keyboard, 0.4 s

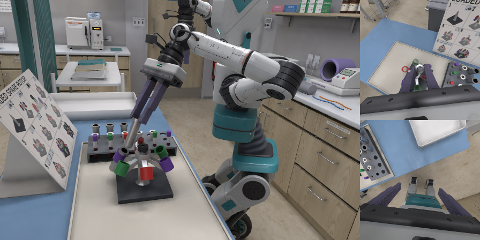R 24 206 1198, 0 100 0, 26 0 97, 128. L -97 271 687, -41 81 -41, -72 -2 69, 29. Base. Camera 486, 2 37 93, 100 -6 0

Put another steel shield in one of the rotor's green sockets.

L> d5 f23 s25 k3 e1 j2 x29
